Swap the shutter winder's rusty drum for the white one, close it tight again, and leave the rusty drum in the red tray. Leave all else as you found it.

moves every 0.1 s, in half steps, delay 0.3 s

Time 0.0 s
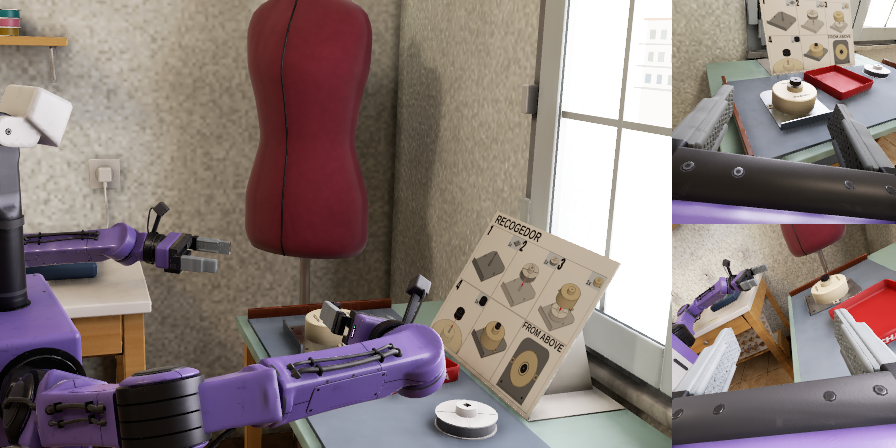C512 R507599548471507595592530526094e451593453 L444609669598507484483512402094e307613673

hold
R500496500 L500496500
R500488500e500488500 L500488500e500488500
R500474500e500474500 L500476500e500474500
R500460500e500458500 L500460500e500458500
R500446500e500448500 L500446500e500448500
R500434500e500440500 L500432500e500440500
R500428500e498436501 L500426500e500436500
R500432500e500438500 L500432500e500438500
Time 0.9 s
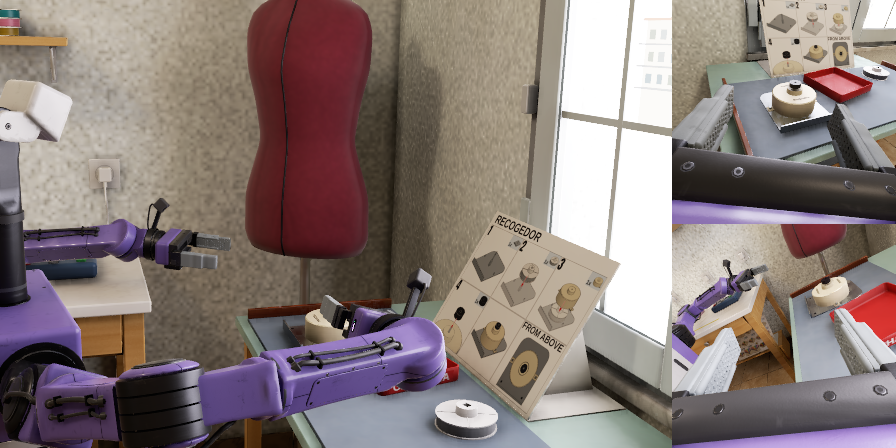C512 R507595548471507595592530526094e451588453 L444605669598507484483512402094e307608673

R500434500e500438500 L500436500e500438500
R500438500e500438500 L500438500e500438500
R500438500e500438500 L500438500e500438500
R500438500e500438500 L499438498e500438500
R500438500e500438500 L500440500e500438500
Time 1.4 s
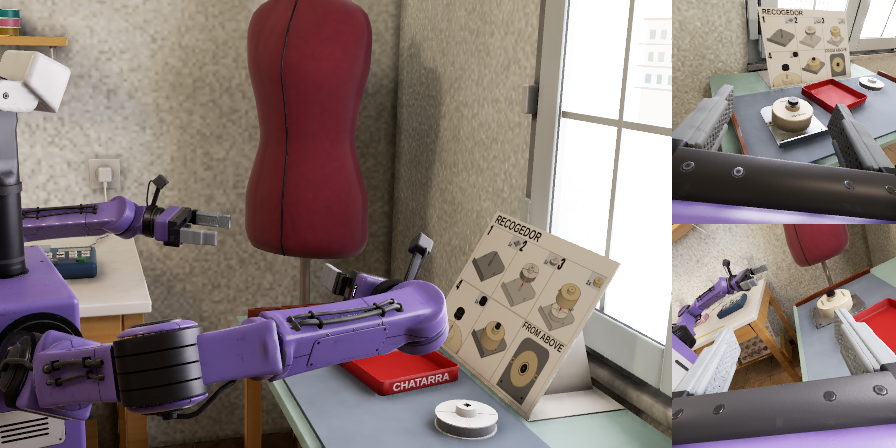C512 R507583548471507595592530526094e451579453 L444593669598507484483512402094e307599673

R500436500e500438500 L500436500e500436500
R500438500e500438500 L500438500e500438500
R500438500e500438500 L500436500e500438500
R500440500e500438500 L500440500e500438500
R500440500e500438500 L500440500e500438500
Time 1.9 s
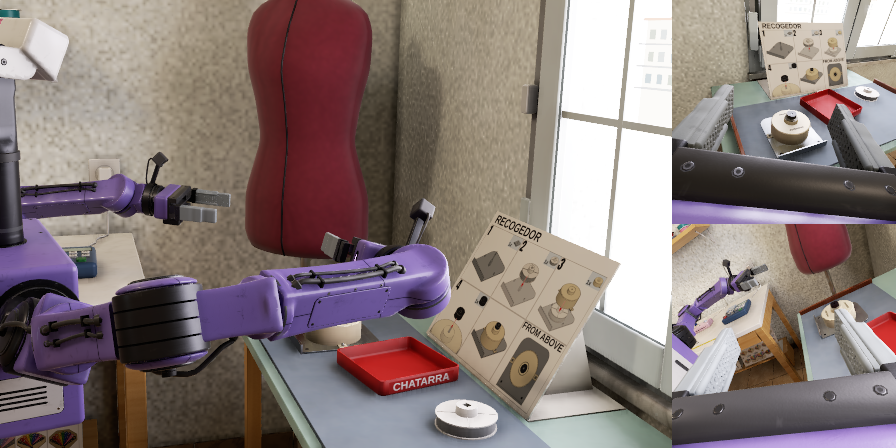C512 R507571548471507595592530526094e451567453 L444581669598507484483512402094e307587673

R500440500e500438500 L500440500e500438500
R500442500e500440500 L500442500e500440500
R500450500e499444498 L500450500e500444500
R500462500e499454498 L500462500e498454501
hold
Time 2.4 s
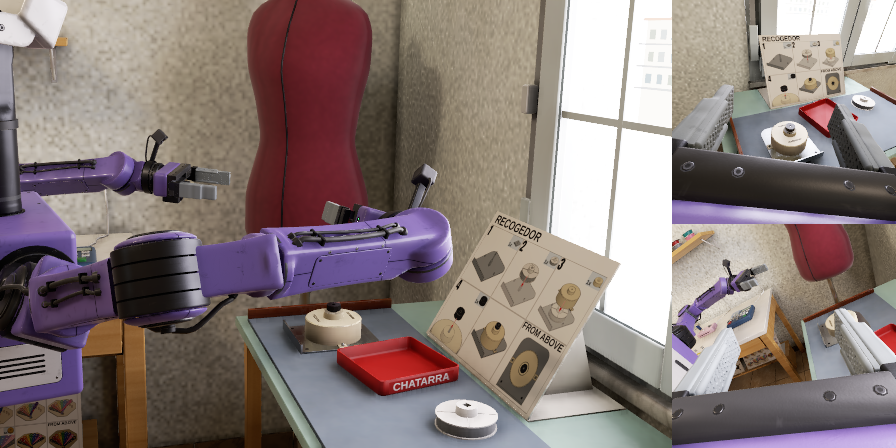C512 R507560548471507595592530526094e451555453 L444569669598507484483512402094e307575673

hold
hold
hold
hold
B506500509
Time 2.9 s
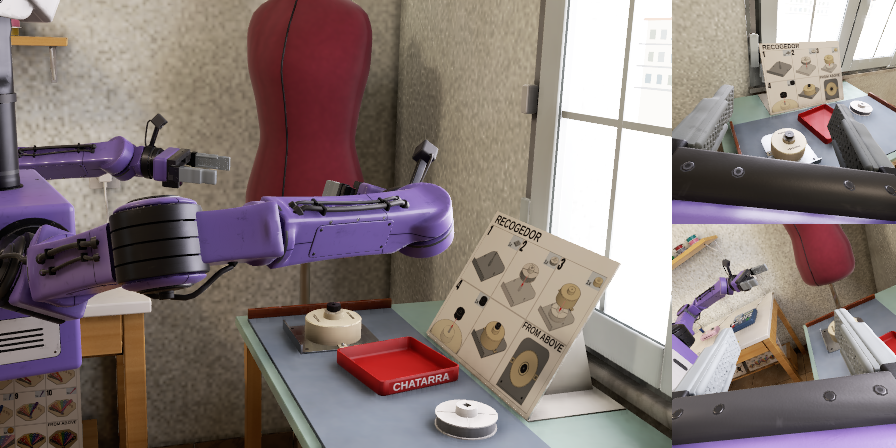C512 R507553548471507596592530525094e451547453 L444563669598507484483512402094e307567673

B516500525
R501500504 L501500502 B528501545
L504504507 B537502559
R503502510 B542503568
L497500503 B543503568
B539502561
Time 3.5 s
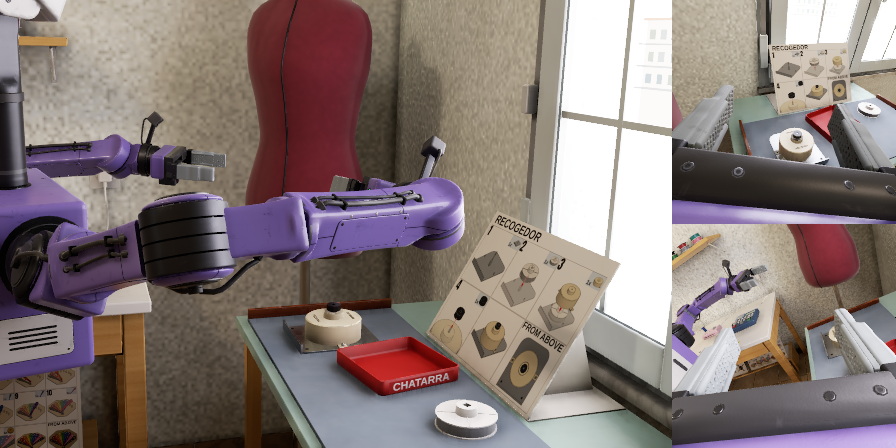C512 R511552559466507594590530531094e461547461 L441562676599507490489512401094e304566672

B531501547
R499498496 L499498498 B520501530
hold
R497496490 L500496494
hold
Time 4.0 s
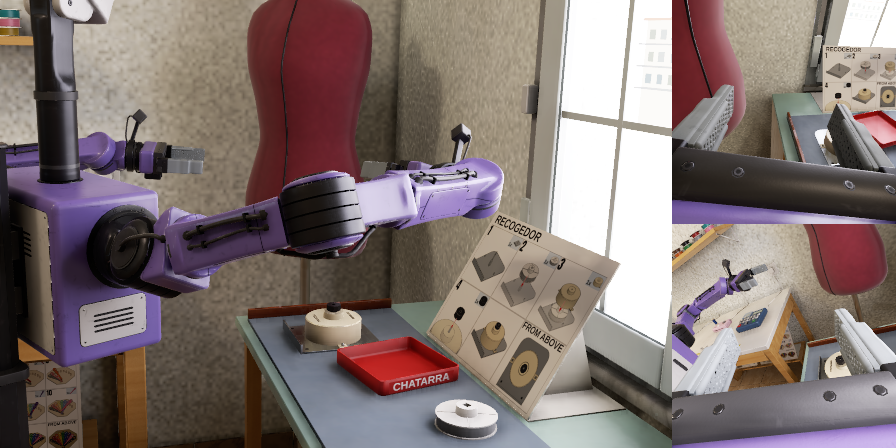C512 R523553603446507584582530549094e494546495 L429563702599507511510511401094e296567667

hold
hold
hold
hold
hold
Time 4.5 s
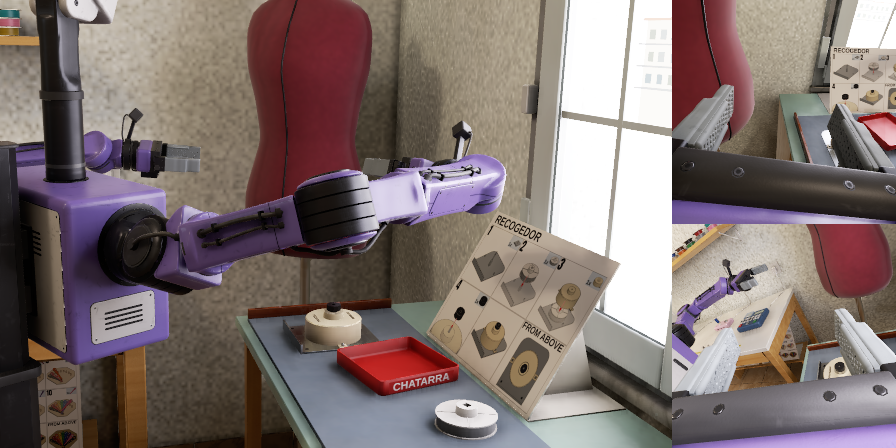C512 R523552606445507583581530551094e497547499 L428562703599507513512512401094e295566667

hold
hold
R495500523496504514460
R490500547493510532460
R486506580488520561464
R486516601483530585500
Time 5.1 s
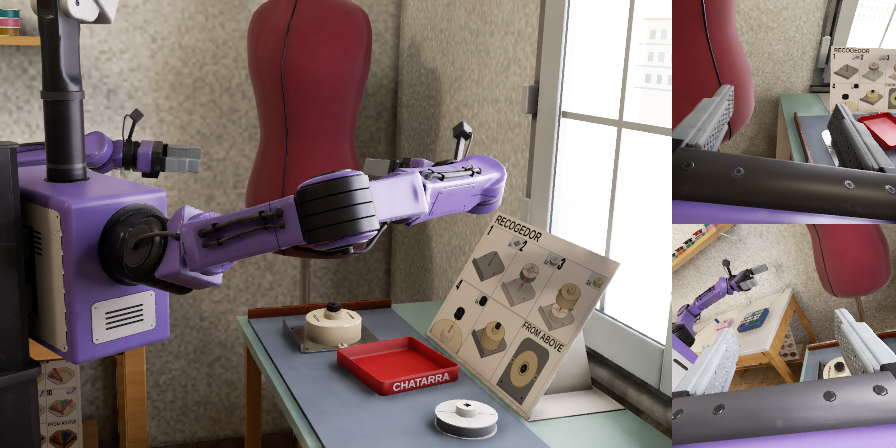C512 R523553607445507583581530551094e497547499 L428562704599507513512512401094e295566667

R489530611478540602500
R496544611472544608500
R498562606463548608500
R503578600456550606500
R503594594448554601500
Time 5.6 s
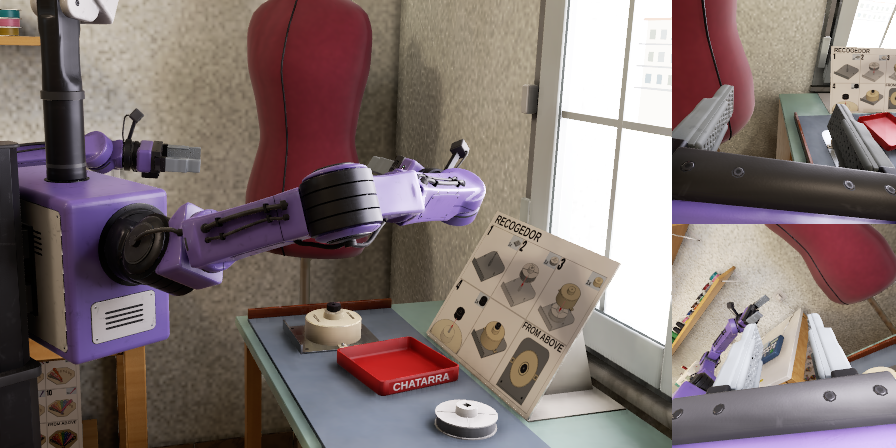C512 R521554620455494589569562538046e499545503 L428562704599507513512512401094e295566667

R502604585442556594500
R497604570442552580500
R494598554443546564500
R489594545444542554500e526534536
R489596537442544550500e531546545
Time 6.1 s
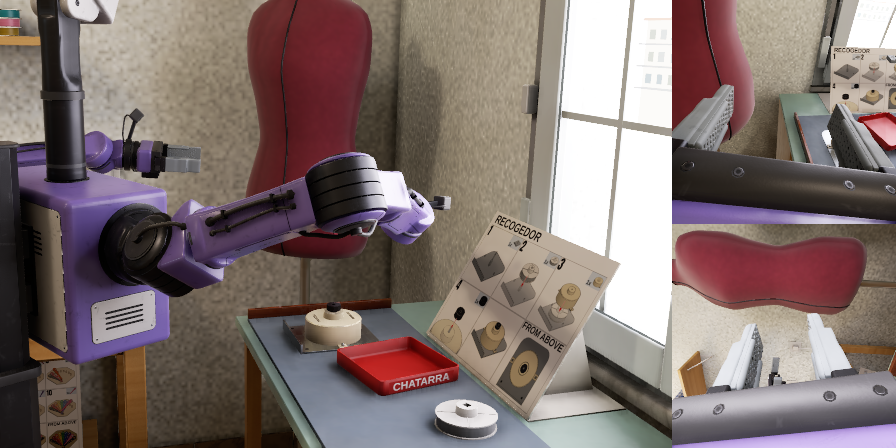C512 R522568640490501600517599500046e500543509 L428562704599507513512512401094e295566667

R488602533438548549500e528532562
R488604527436554548500e512490589
R481604525434556544500
R473602519432558543500
R468602512432560543500
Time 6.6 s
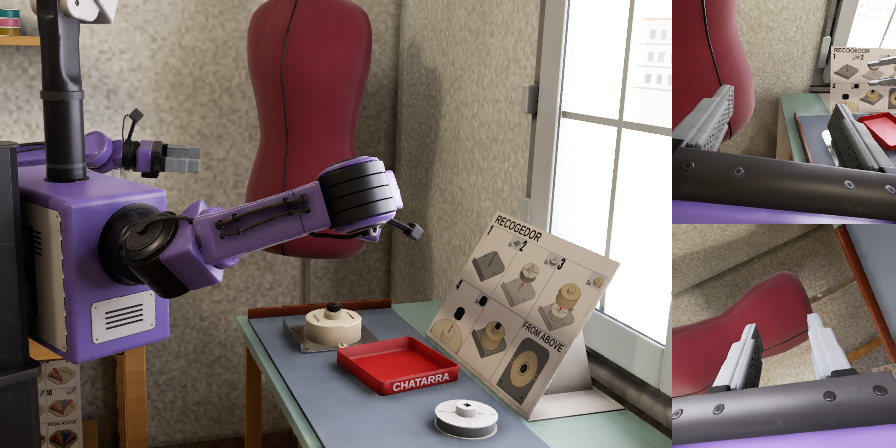C512 R520587650512539591473590465046e504546518 L428562704599507513512512401094e295566667

R464596505434562542500
R456590499434566544500
R448580496437570545500
R443570493438572549500
R442560489444570547500
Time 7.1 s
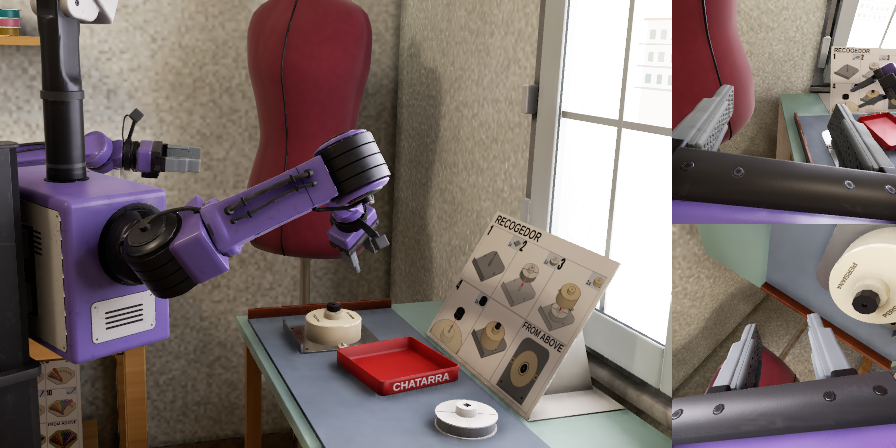C512 R516607653523578558434556450046e503539541 L428562704599507513512512401094e295566667

R444546489450564546500
R455532489462552538500
R467520494473538528500
R480512496484522516500
hold
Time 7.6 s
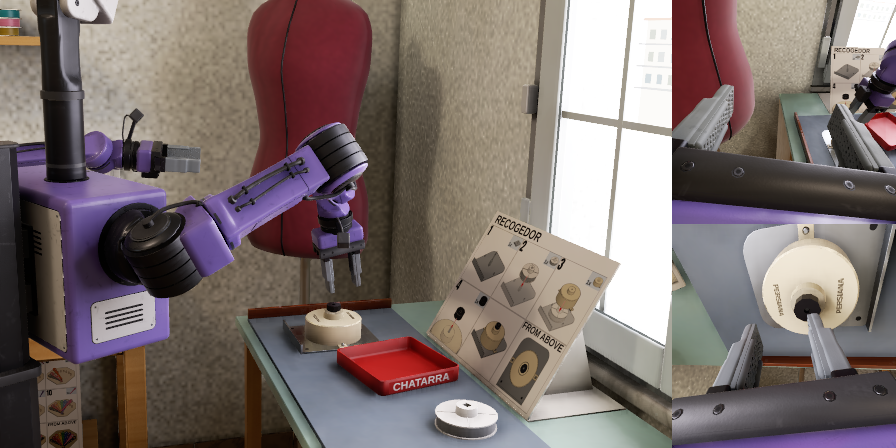C512 R506620652511598513404514475046e496541565 L428562704599507513512512401094e295566667

R497502499497504503500
hold
hold
hold
R502506499500508500500
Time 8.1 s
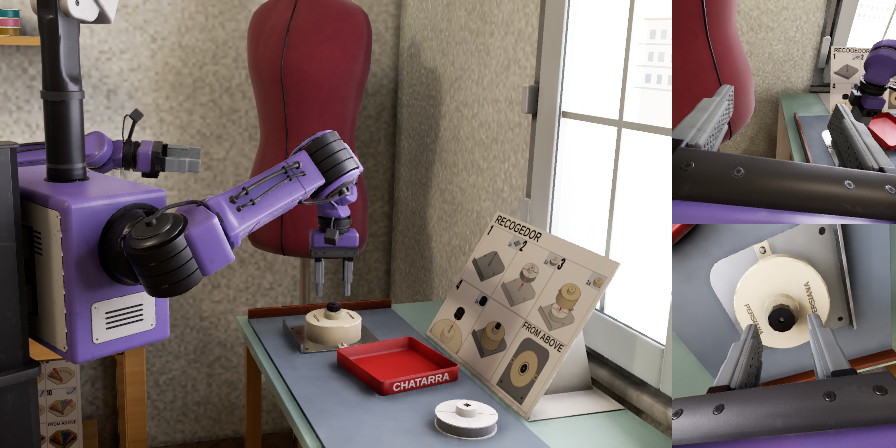C512 R502623651500600500400500491046e494544571 L428562704599507513512512401094e295566667

R504510499500518500500
R503518497500528500500
R503522497500532500500
R501526497500530500500
R502530499500524500500
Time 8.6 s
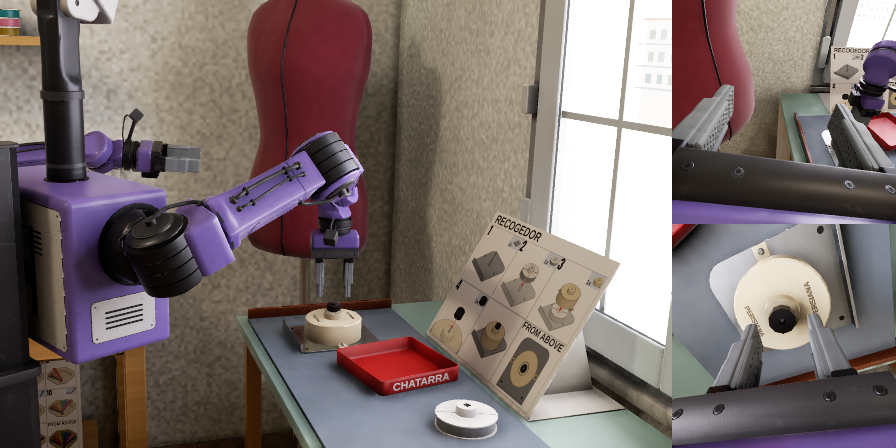C512 R502624651500600500400500496046e494544571 L428562704599507513512512401094e295566667

R500530500
R500528500
R500520500
hold
hold
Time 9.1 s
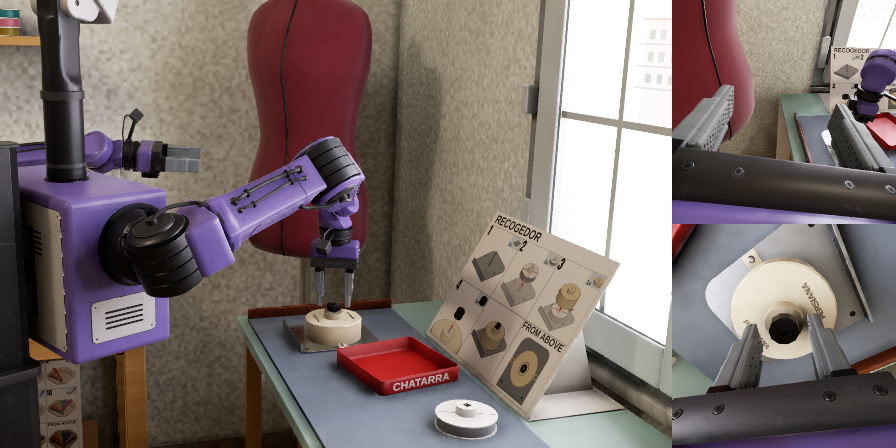C512 R502629651500600500401500512046e495546572 L428562704599507513512512401094e295566667

R500500500500500500460
R500500500500500500460
R500500500500500500466
hold
hold
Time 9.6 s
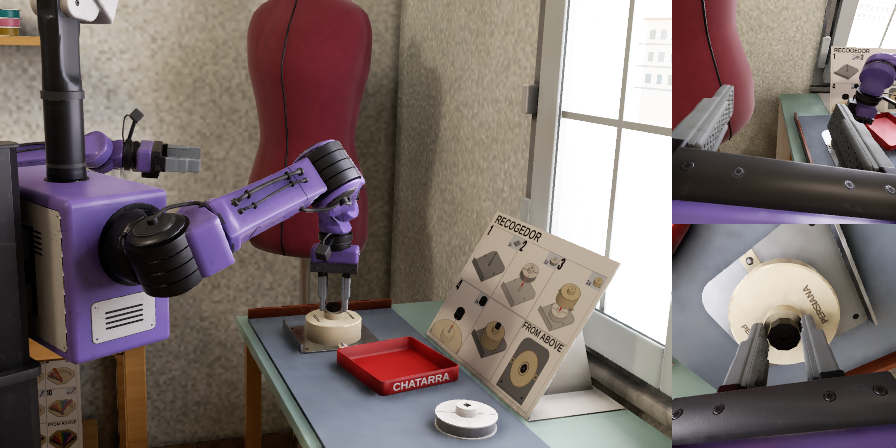C512 R502631651500600500401500513027e495548572 L428562704599507513512512401094e295566667

hold
R500500500500454500500
R500500500500408500500
R500500500502366499500
R500500500502348499500
R500500500502344499500
R500500500502342499500
R500500500500342500500
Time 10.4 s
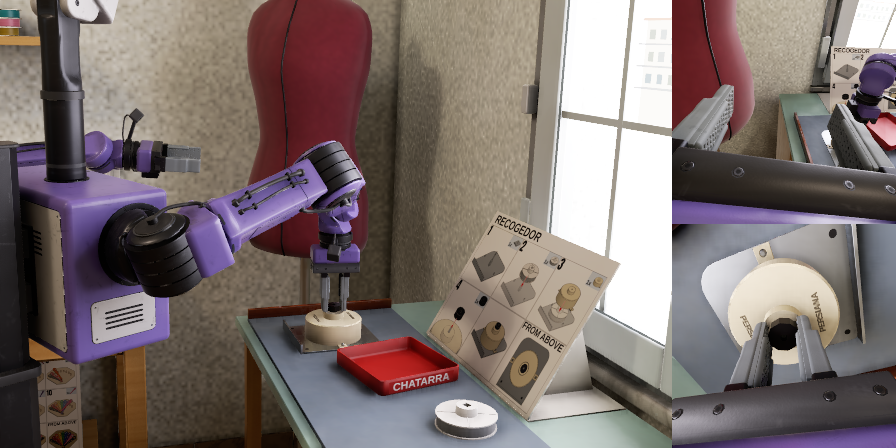C512 R502631651500600500402500478027e495548572 L428562704599507513512512401094e295566667

R500500500500342500500
R500500500500342500500e500500500
R500500500500342500500
R500500500500342500500
R501500502500342500500
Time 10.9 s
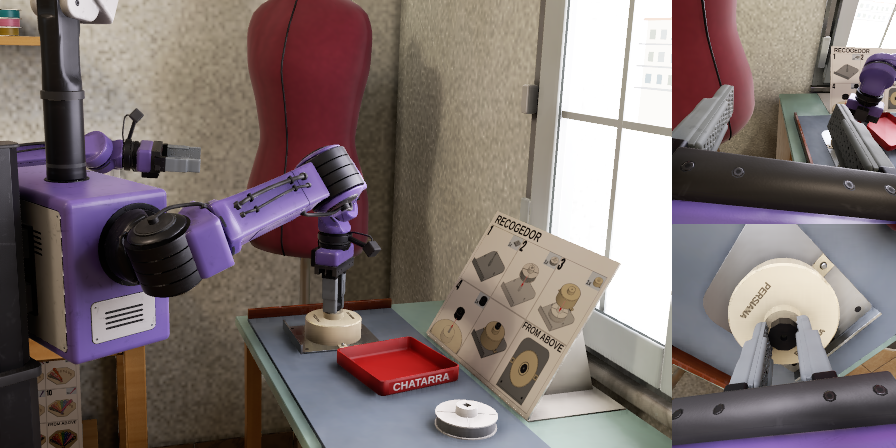C512 R502631651500600500470500405027e496550572 L428562704599507513512512401094e295566667

R501500502500342500500
R501500502500342500500
R501500502500342500500
R501500502500342500500
R501500502500340500500
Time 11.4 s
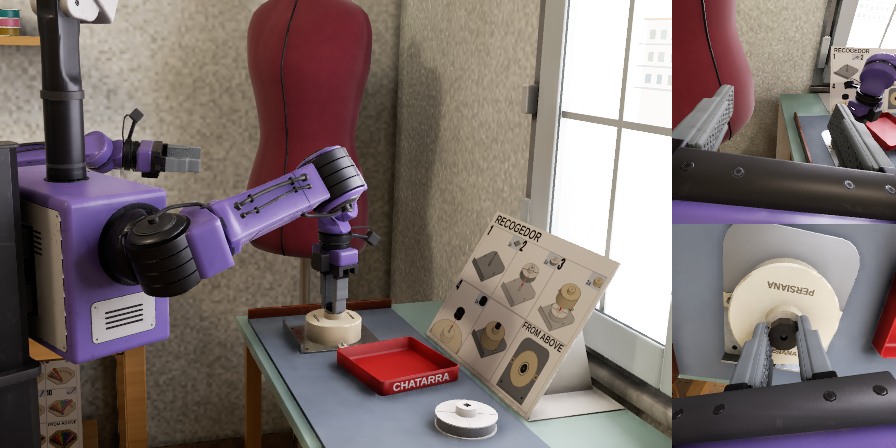C512 R502631651500600500575500433027e497550571 L428562703599507513512512401094e295566667

R501500502500340500500
R501500502500342500500
R501500502500342500500
R501500502500342500500
R501500502500342500500
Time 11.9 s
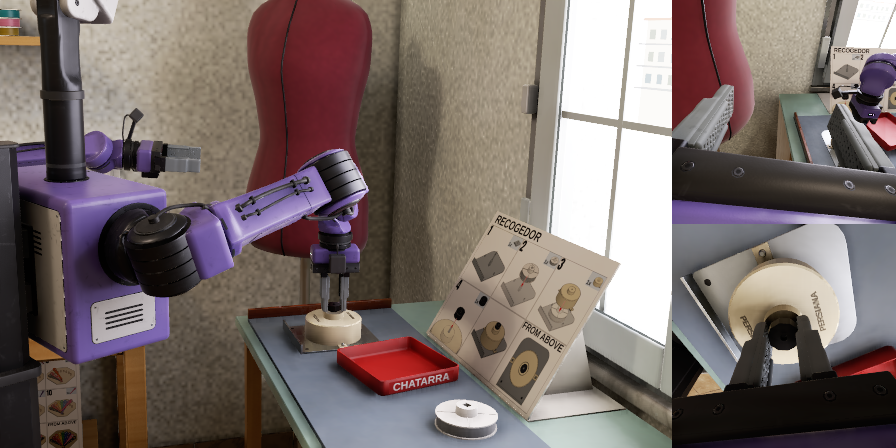C512 R502631651500600500598500521027e497551571 L428562703599507513512512401094e295566667

R501500502500342500500
R500500500500342500500
R500500500500342500500
R500500500500348500500
R500500500500388500500
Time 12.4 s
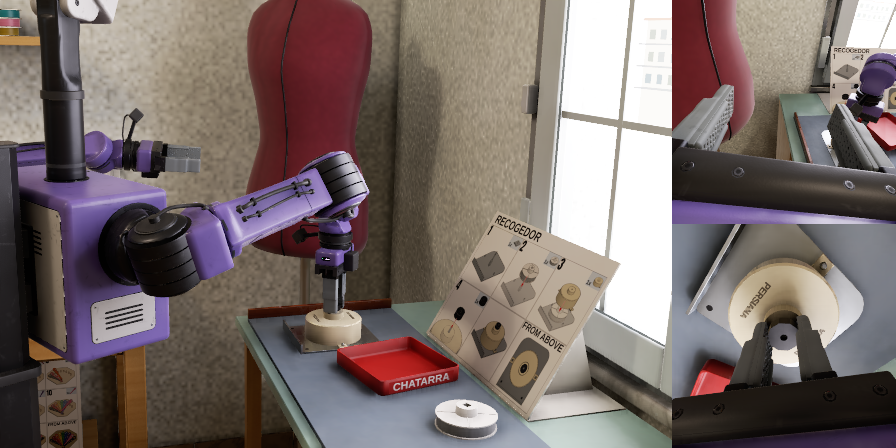C512 R502631651500600500530500595027e498552571 L428562703599507513512512401094e295566667

R500500500500434500500
R500500500500472500500
hold
hold
hold
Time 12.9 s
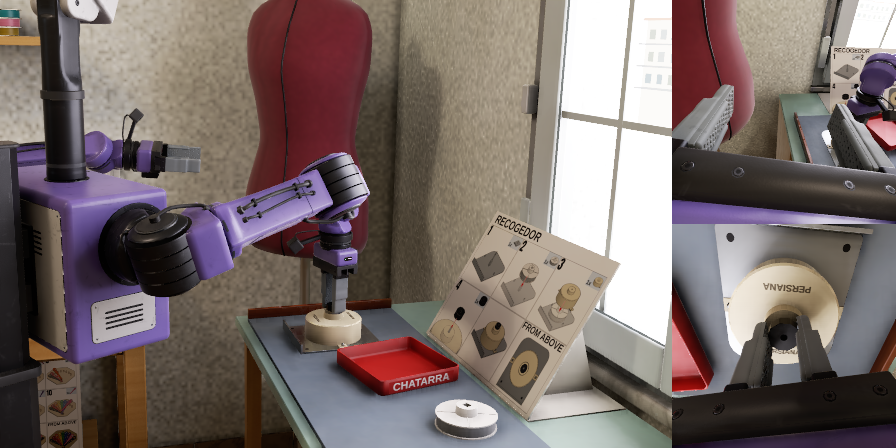C512 R502631651500600500445500583027e498552571 L428562704599507513512512401094e295566667

R500500500500500500510
hold
hold
hold
R500498500500508500500
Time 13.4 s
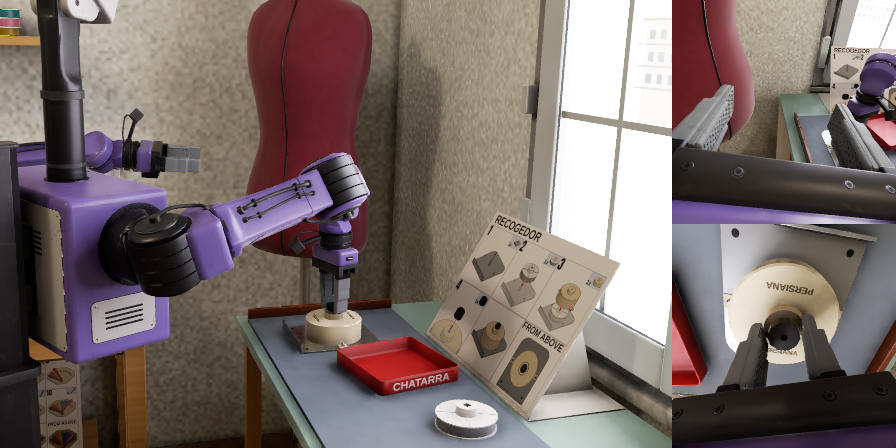C512 R502631651500600500443500582037e498552571 L428562704599507513512512401094e295566667

R500498500500544500500e495492504
R500500500500586500500
R500500500500622500500
R500500500500640500500
R500500500500646500500
R500500500500648500500
R500500500500648500500
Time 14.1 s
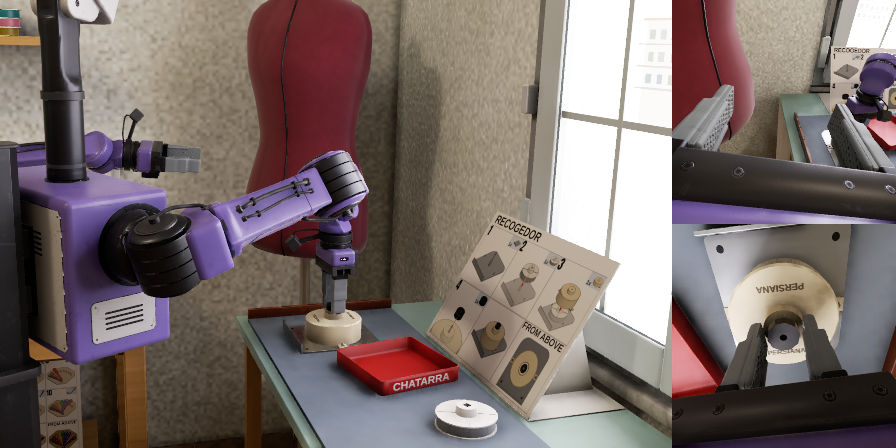C512 R502631651500600500473500596037e497551571 L428562704599507513512512401094e295567667

R500500500500648500500
R500500500500648500500
R499500498500648500500
R499500498500648500500
R499500498500648500500e498494501
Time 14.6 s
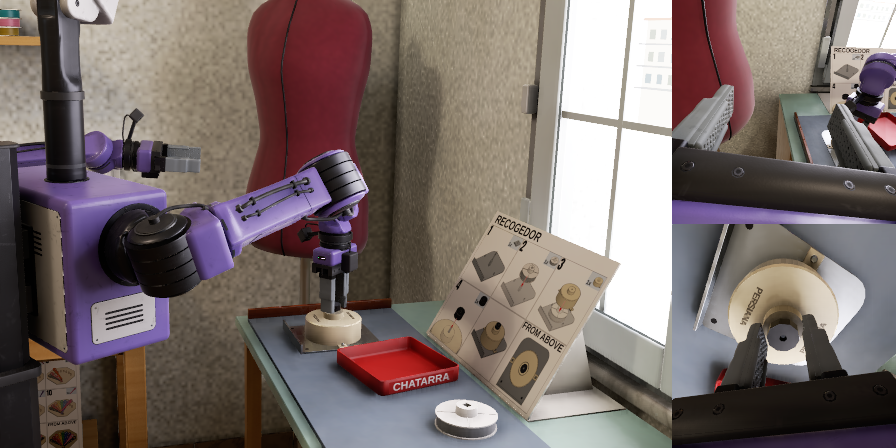C512 R502631651500600500565500576037e497551571 L428562704599507513512512401094e295567667

R500498500500648500500
R500498500500648500500
R500500500500648500500
R502500499500648500500
R502500499500648500500
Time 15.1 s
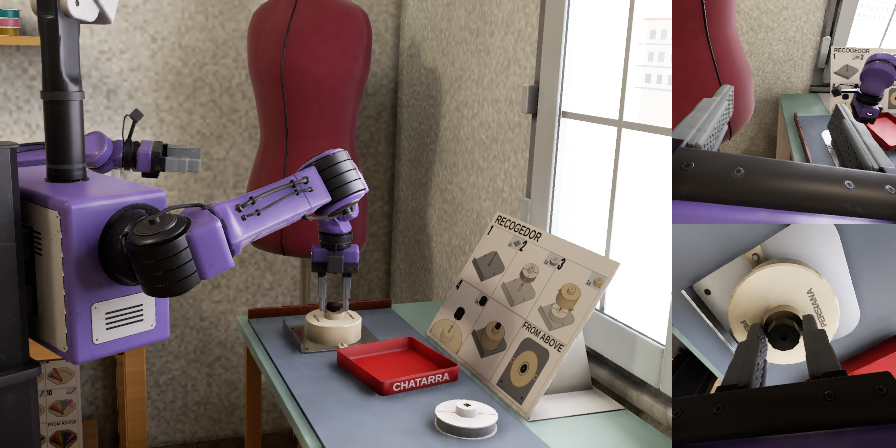C512 R502631651500600500599500489037e497551571 L428562704599507513512512401094e295566667

R502500499500648500500
R500500500500648500500e494490502
R500500500500648500500
R498500501500648500500
R500498500500648500500
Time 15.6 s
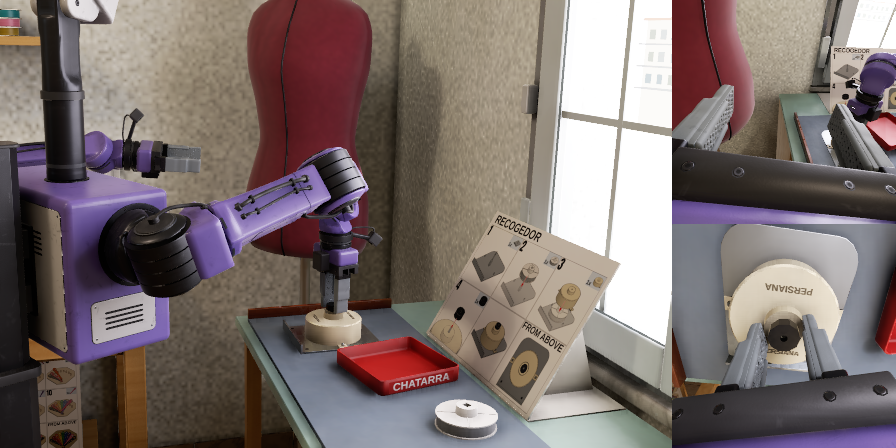C512 R502631651500600500537500407037e497550571 L428562704599507513512512401094e295566667

R499500498498648501500
R499500498498648501500
R500500500500648500500
R500500500500648500500
R500500500500648500500
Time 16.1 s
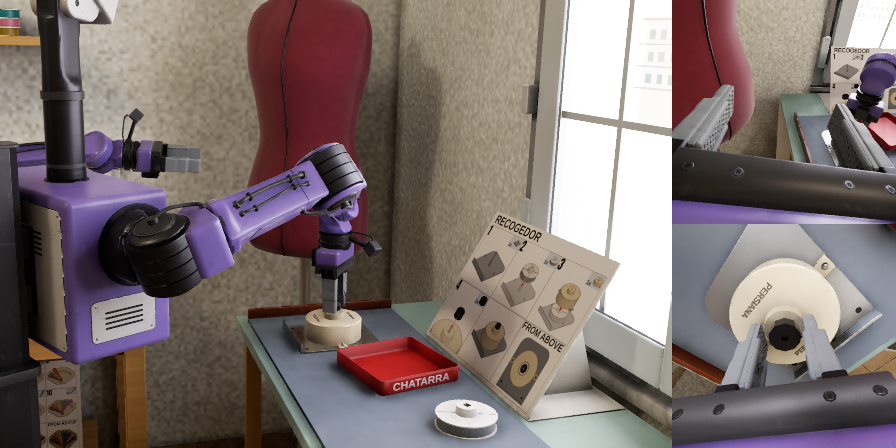C512 R502631651500600500452500412037e496549572 L428562704599507513512512401094e295566667

R500500500500640500500
R500500500500604500500
R500500500500562500500
hold
R500498500500508500463
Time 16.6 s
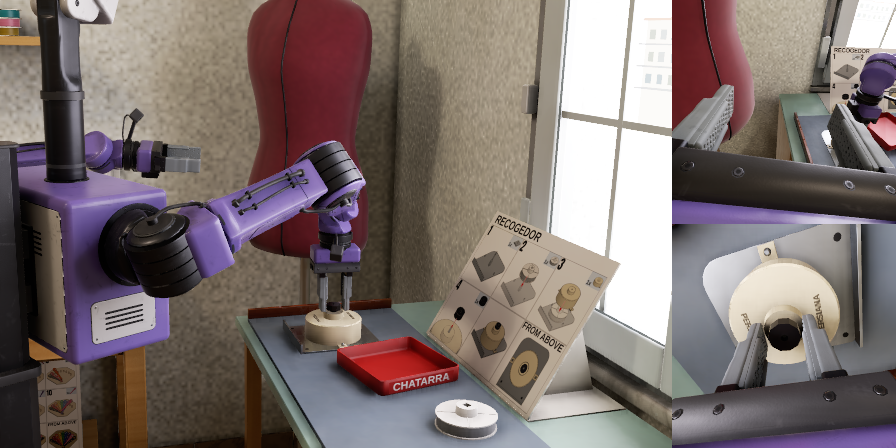C512 R502631651500600500400500499037e495548572 L428562704599507513512512401094e295566667

hold
hold
hold
R502498499500492500500
R500498500500454500500
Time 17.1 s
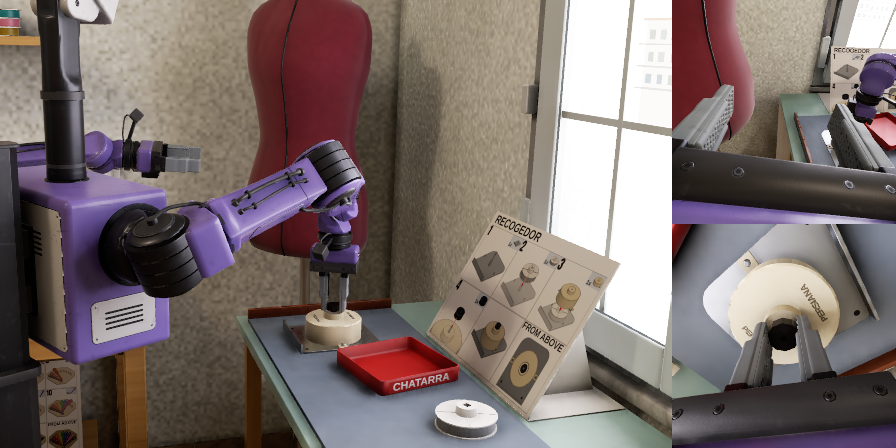C512 R502631651500600500402500518027e495548572 L428562704599507513512512401094e295566667

R500498500500408500500
R500498500500370500500
R502498499500352500500e501500497
R502498499500346500500
R502498499500342500500
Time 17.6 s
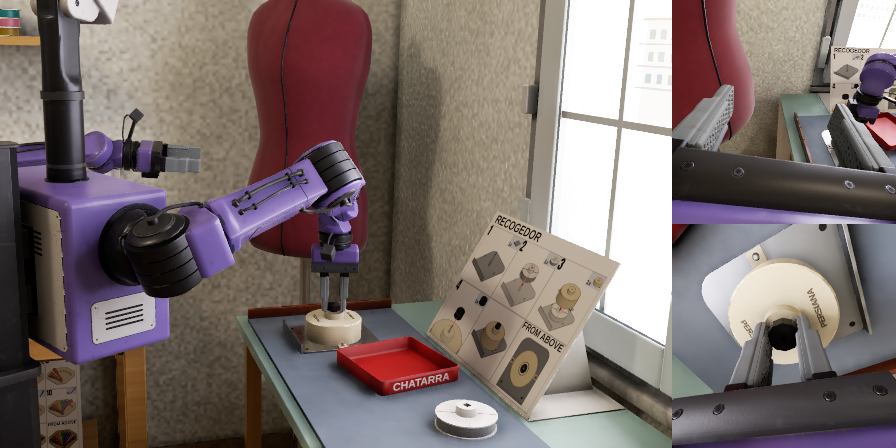C512 R502631651500600500400500492027e495548572 L428562704599507513512512401094e295566667

R502498499500342500500
R502498499500342500500
R502498499500342500500
R502498499500342500500
R502498499500342500500
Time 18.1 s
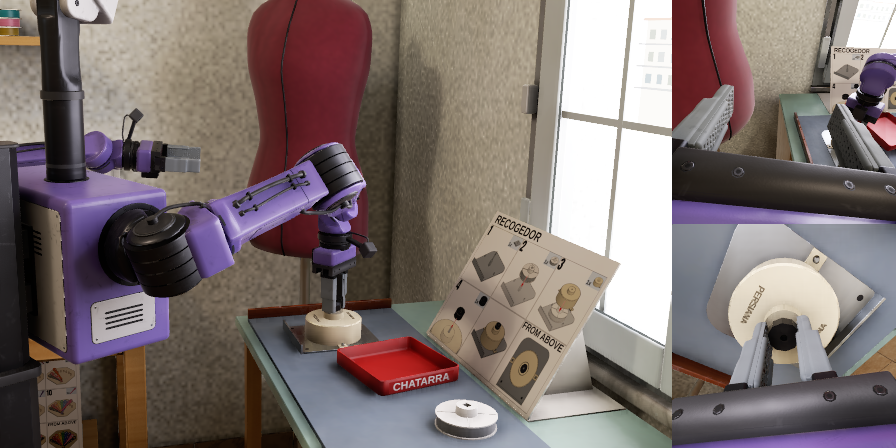C512 R502631651500600500455500411027e496549572 L428562704599507513512512401094e295566667

R502498499500342500500
R502498499500342500500
R502498499500342500500
R502498499500342500500
R502498499500342500500
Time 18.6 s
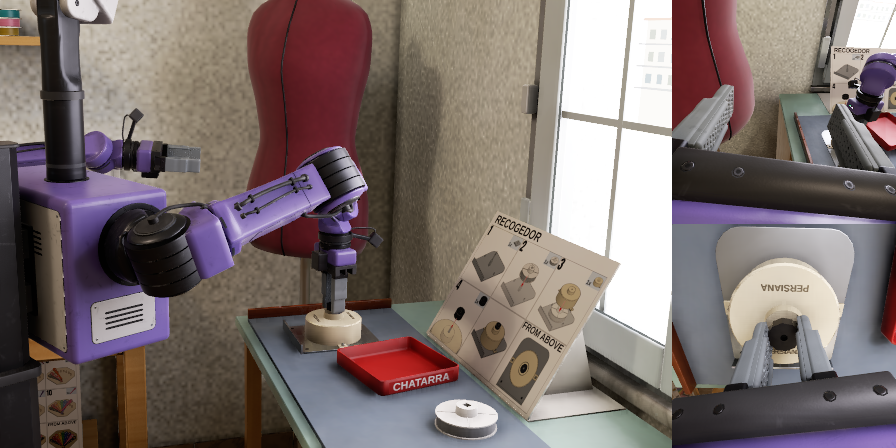C512 R502631651500600500555500416027e497550571 L428562704599507513512512401094e295566667

R500498500500342500500
R500498500500342500500
R500498500500340500500
R500498500500340500500e498498501
R500498500500340500500
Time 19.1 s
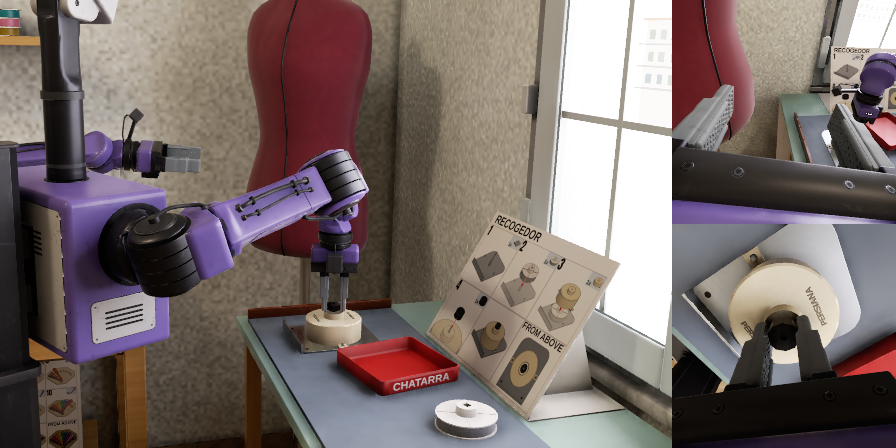C512 R502631651500600500599500516027e497551571 L428562704599507513512512401094e295566667

R500498500500342500500
R500498500500342500500
R500498500500342500500
R500498500500342500500
R500498500500350500500
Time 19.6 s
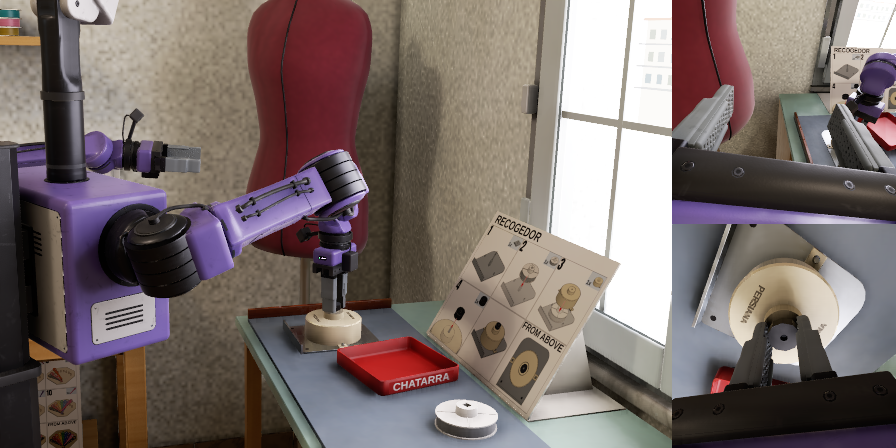C512 R502631651500600500545500589027e497551571 L428562704599507513512512401094e295567667

R500498500500388500500
R500498500500434500500
hold
hold
hold
